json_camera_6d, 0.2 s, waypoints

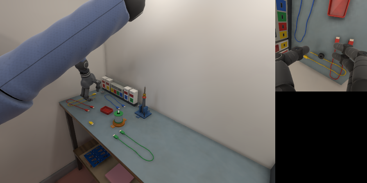R -313 20 1006, 5 69 72, -46 66 -60, 63, tips 0 -44 170, 15 42 171, -15 42 172. Base. Camera 1354, 4 -89 -45
{"arm": {"position": [-0.313, 0.020, 1.006], "rotation": [0.887, 0.302, -0.349, -0.459, 0.659, -0.596], "gripper": 0.063, "thumb": [0.000, -0.044, 0.170], "index": [0.015, 0.042, 0.171], "middle": [-0.015, 0.042, 0.172]}, "base": [0.000, 0.000, 0.000]}

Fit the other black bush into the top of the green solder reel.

{"arm": {"position": [-0.341, 0.016, 1.033], "rotation": [0.859, 0.314, -0.405, -0.512, 0.538, -0.669], "gripper": 0.063, "thumb": [0.000, -0.044, 0.170], "index": [0.015, 0.043, 0.172], "middle": [-0.015, 0.042, 0.171]}, "base": [0.000, 0.000, 0.000]}
